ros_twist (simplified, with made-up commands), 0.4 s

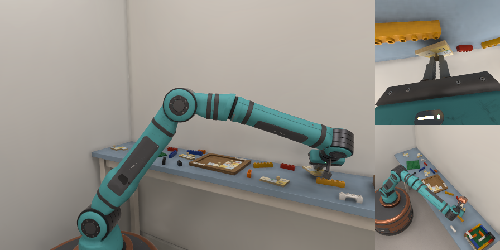R 470 -822 54, 77 16 -62, -20 98 0, 10. Camera -596 -708 373, 90 41 -15, 42 -91 0

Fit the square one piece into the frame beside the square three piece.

twist: {linear: {x: 0.001, y: 0.061, z: 0.052}, angular: {x: 0.01, y: 0.00, z: -0.11}}
gripper: {position: 0.000}
